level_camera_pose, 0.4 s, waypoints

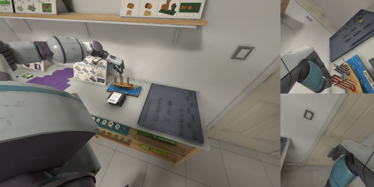R 557 144 94, 0 100 0, 74 0 68, 119, tips 21 -14 152, 30 130 154, 6 130 155. L -171 437 732, 16 95 27, -99 15 5, 0, tips 21 -48 153, 25 -66 155, 9 -55 80. Base. Head 48 44. Camera 641, 0 69 72, 100 0 0
R639536273500600500574500568119t500500500i500500500m500500500 L457609433516595527401515505000t500500500i500500500m500500500 B500500500 E500500

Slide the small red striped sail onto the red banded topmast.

L457611433t502493498i501507498
